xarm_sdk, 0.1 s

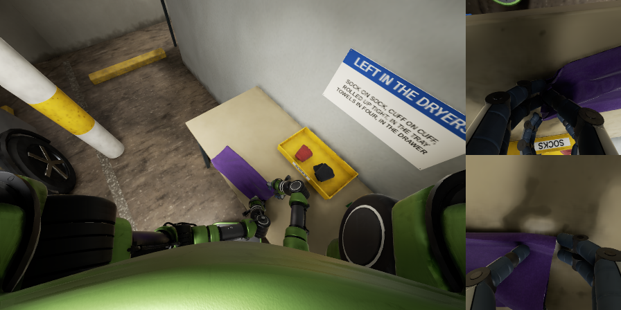R 350 -241 838, 3 3 -100, -65 -76 -4, 35, tips 0 -27 146, 12 25 146, -12 25 146. L 282 -155 849, 31 -31 -90, 88 44 15, 0, tips 0 6 146, 12 -6 147, -12 -6 147. Base. Head 0 63. Camera 94 -1 1814, 45 0 -89, 0 -100 0
right.set_servo_cartesian([349.8, -240.8, 837.5, -177.5, -0.2, -40.7])
right.set_gripper_position(234)
right.move_thumb(0.0, -26.5, 145.6)
right.move_index(11.5, 25.5, 146.4)
right.move_middle(-11.5, 25.2, 146.2)
left.set_servo_cartesian([282.1, -155.0, 849.5, 170.4, 24.1, 112.5])
left.set_gripper_position(0)
left.move_thumb(0.0, 6.0, 145.9)
left.move_index(11.5, -5.6, 146.9)
left.move_middle(-11.5, -5.6, 146.6)
base.move(0.0, 0.0, 0.0)
head.move(0.0, 63.0)

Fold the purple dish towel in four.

right.set_servo_cartesian([350.4, -238.6, 836.1, -176.5, 0.0, -40.7])
right.set_gripper_position(179)
right.move_thumb(0.0, -21.5, 145.6)
right.move_index(11.5, 20.5, 146.4)
right.move_middle(-11.5, 21.2, 146.2)
left.set_servo_cartesian([282.4, -155.0, 849.5, 170.4, 24.1, 112.5])
left.move_thumb(0.0, -18.9, 131.3)
left.move_index(11.5, 12.8, 137.4)
left.move_middle(-11.5, 12.6, 137.2)
head.move(0.1, 63.0)
